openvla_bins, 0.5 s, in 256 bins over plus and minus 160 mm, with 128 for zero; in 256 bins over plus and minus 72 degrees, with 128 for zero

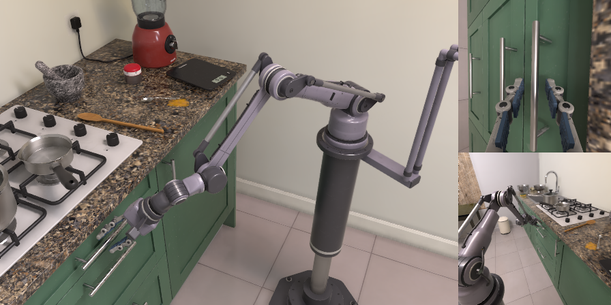R -309 227 1181, -76 55 34, -63 -75 -19, 35. Camera 929, 0 -80 -60

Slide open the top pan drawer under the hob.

129 128 127 128 128 128 1
